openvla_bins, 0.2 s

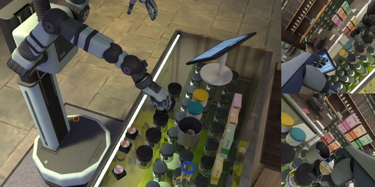R 76 49 1117, 10 73 68, 88 25 -40, 20, tips 13 16 104, 13 61 105, 5 37 55, -8 34 49. L 1 -301 1162, 0 69 72, -93 -27 26, 81, tips 13 10 103, 18 -89 104, 3 -89 105, -11 -90 102. Camera 975, 0 -69 -72

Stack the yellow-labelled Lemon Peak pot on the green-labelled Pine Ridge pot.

162 137 119 124 134 122 17 128 128 128 128 128 128 128 128 128 128 128 128 128 128 128 128 128 128 255 128 128 128 128 128 128 128 128 128 128 128 128
